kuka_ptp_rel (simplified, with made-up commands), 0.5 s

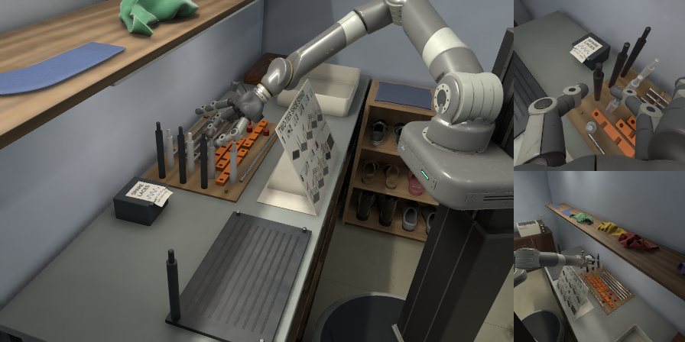R joints 91 67 58 108 -4 14 5, 622 -304 185, 75 26 -61, 33 -95 0, 38, tips 0 -32 176, 30 124 157, 0 30 178, -30 124 157. Torso joints 853. Base. Camera 676 864 820, -13 -83 -54, -99 12 5

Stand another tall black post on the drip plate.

PTP_REL {A1 -4.87, A2 2.86, A3 -1.82, A4 -3.33, A5 0.10, A6 -2.19, A7 0.28}
GRIP(38.3)
